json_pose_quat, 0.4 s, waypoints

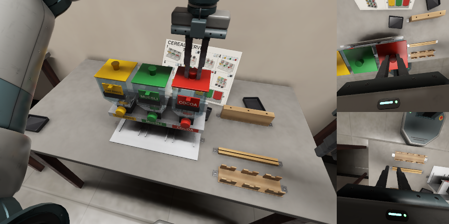R 437 -347 237, 0 0 -100, 0 100 0, 29. L 550 47 346, -1 0 -100, 1 -100 0, 25. Base. Camera 132 18 635, 64 16 -75, 24 -97 0
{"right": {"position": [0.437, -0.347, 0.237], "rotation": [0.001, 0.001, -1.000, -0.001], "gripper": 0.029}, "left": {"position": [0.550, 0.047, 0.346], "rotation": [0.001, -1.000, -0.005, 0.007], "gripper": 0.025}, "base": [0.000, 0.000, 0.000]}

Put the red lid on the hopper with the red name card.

{"left": {"position": [0.550, 0.047, 0.339], "gripper": 0.000}, "base": [0.000, 0.000, -0.001]}
